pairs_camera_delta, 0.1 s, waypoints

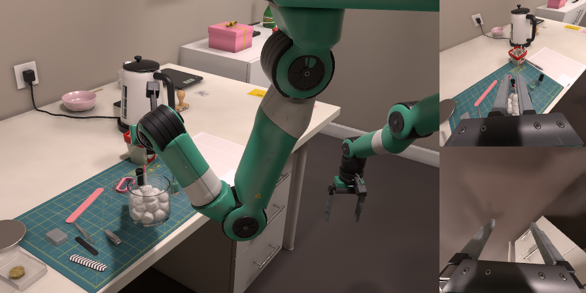R 377 218 1334, -4 88 47, -100 -3 -2, 80. L -166 -20 956, -28 5 96, 95 -11 29, 14. Base. Camera 1384, 3 -88 -47

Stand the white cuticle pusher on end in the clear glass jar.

R: position x=+0 y=-1 z=+0 rotation rx=+0.0 ry=+0.0 rz=-0.1 | L: position x=+3 y=-21 z=-18 rotation rx=+0.1 ry=+0.4 rz=+0.0 | base forward=+0 left=+0 turn_left=+0.0
